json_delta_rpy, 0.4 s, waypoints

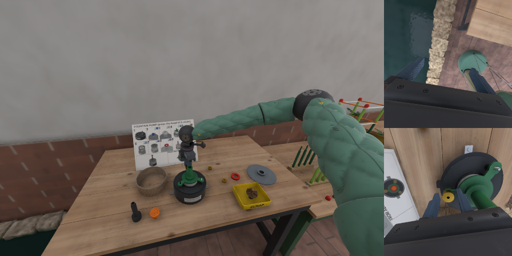R 728 -121 112, 0 0 -100, -98 -19 0, 40. L 387 578 342, 0 0 -100, 0 -100 0, 110. Base. Camera 149 -16 641, 88 -19 -44, -21 -98 0

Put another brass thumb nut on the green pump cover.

{"right": {"position": {"x": -1.6, "y": -3.5, "z": 34.1}, "rotation": {"roll": -0.1, "pitch": 0.1, "yaw": 3.1}}, "left": {"position": {"x": 0.2, "y": 0.0, "z": -0.1}, "rotation": {"roll": 0.1, "pitch": -0.1, "yaw": 0.0}}}
